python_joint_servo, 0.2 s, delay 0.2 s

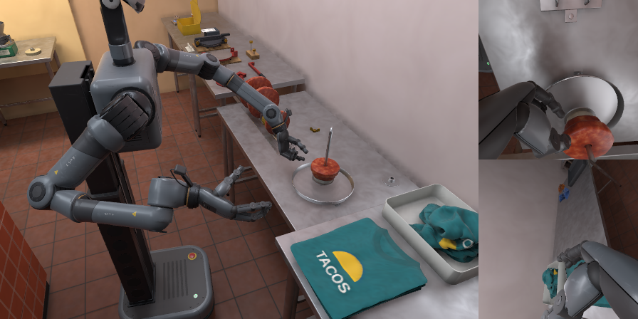R joints -56 16 39 138 -93 23 -108, 360 -426 1199, 92 39 8, 38 -82 -42, 96, tips 17 -13 122, 29 106 123, 6 107 125, -18 107 121. L joints 60 41 -85 63 -66 26 -31, 676 28 924, 65 -72 -24, 27 -8 96, 15, tips 17 -24 124, 25 -69 125, 6 -44 75, -13 -40 66. Torso joints 774. Base. Camera 225 -1040 1775, 13 78 -61, 98 -18 -2
right.servo_j([-0.974, 0.272, 0.685, 2.407, -1.624, 0.393, -1.893])
right.gripper.move(0.096)
right.move_thumb(0.017, -0.013, 0.122)
right.move_index(0.029, 0.106, 0.123)
right.move_middle(0.006, 0.107, 0.125)
right.move_ring(-0.018, 0.107, 0.121)
left.servo_j([1.040, 0.713, -1.487, 1.095, -1.160, 0.447, -0.546])
left.gripper.move(0.015)
left.move_thumb(0.017, -0.024, 0.124)
left.move_index(0.025, -0.069, 0.125)
left.move_middle(0.006, -0.044, 0.075)
left.move_ring(-0.013, -0.040, 0.066)
torso.move(0.774)
base.move(0.000, 0.000, 0.000)

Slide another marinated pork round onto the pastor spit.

right.servo_j([-0.973, 0.280, 0.694, 2.408, -1.632, 0.396, -1.873])
left.servo_j([1.278, 0.939, -1.718, 1.361, -1.361, 0.552, -0.255])
left.gripper.move(0.016)
left.move_ring(-0.013, -0.040, 0.067)
torso.move(0.771)
